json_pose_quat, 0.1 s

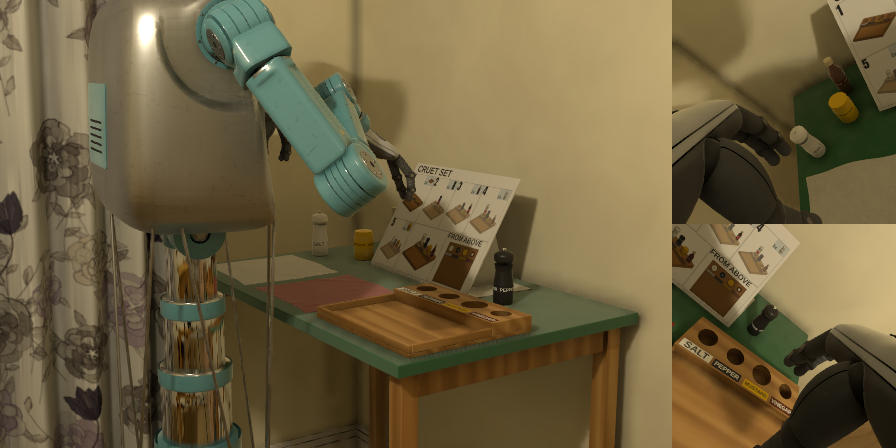R 346 -119 1050, 0 0 -100, 100 0 0, 96, tips 15 -12 123, 21 106 124, 4 106 125. L 347 458 1077, 0 0 -100, -86 -51 0, 62, tips 15 -9 125, 21 -85 126, 4 -85 125. Base. Camera -435 -1636 1294, 41 90 -17, 91 -41 -1
{"right": {"position": [0.346, -0.119, 1.050], "rotation": [0.000, 0.707, 0.707, 0.000], "gripper": 0.096, "thumb": [0.015, -0.012, 0.123], "index": [0.021, 0.106, 0.124], "middle": [0.004, 0.106, 0.125]}, "left": {"position": [0.347, 0.458, 1.077], "rotation": [0.002, 0.870, -0.492, 0.000], "gripper": 0.062, "thumb": [0.015, -0.009, 0.125], "index": [0.021, -0.085, 0.126], "middle": [0.004, -0.085, 0.125]}, "base": [0.000, 0.000, 0.000]}

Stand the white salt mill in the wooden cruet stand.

{"right": {"position": [0.347, -0.120, 1.050]}, "left": {"position": [0.348, 0.457, 1.077], "rotation": [0.002, 0.870, -0.493, 0.001], "thumb": [0.015, -0.008, 0.125]}, "base": [-0.002, 0.014, -0.062]}
